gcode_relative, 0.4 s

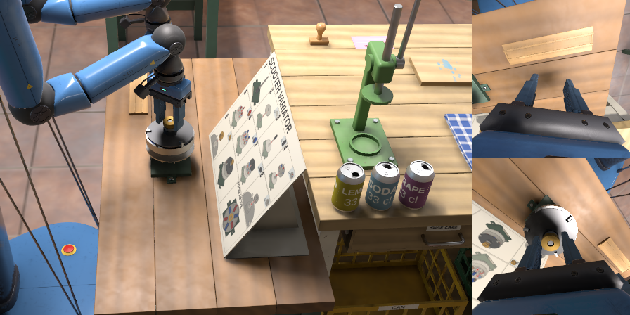R 407 -66 128, 0 0 -100, -81 59 0, 41. L 389 223 87, 0 0 -100, 37 93 0, 52. Base. Camera 357 -1367 1169, 12 74 -66, 99 -12 6

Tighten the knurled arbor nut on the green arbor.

T1 G91 G1 X0.6 Y0.0 Z0.5 A0.0 B0.0 C0.8 S1.0
